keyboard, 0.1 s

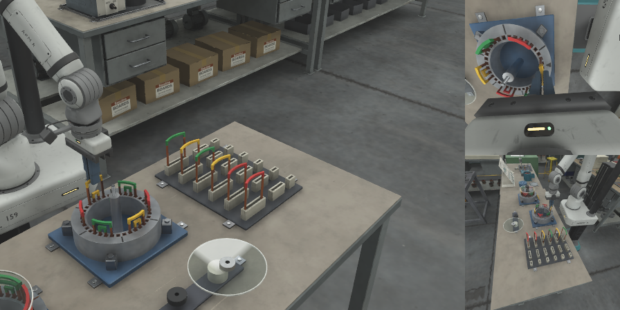R -298 690 975, 0 100 1, -75 0 66, 4. Camera 1675, 2 54 84, 100 -3 0

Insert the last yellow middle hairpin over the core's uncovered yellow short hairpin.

> f7 x4
